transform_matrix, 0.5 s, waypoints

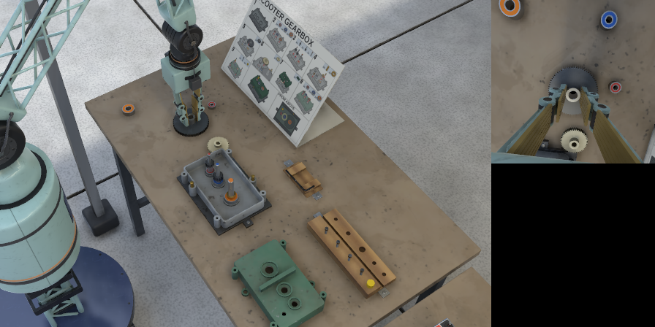R 595 59 39, 0 1 -100, 100 0 0, 29. Camera 6 -1146 1547, 33 50 -80, 84 -55 0
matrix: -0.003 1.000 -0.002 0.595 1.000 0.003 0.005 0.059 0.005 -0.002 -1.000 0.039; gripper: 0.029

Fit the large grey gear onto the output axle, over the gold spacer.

matrix: -0.003 1.000 -0.003 0.595 1.000 0.003 0.006 0.056 0.006 -0.003 -1.000 0.074; gripper: 0.000
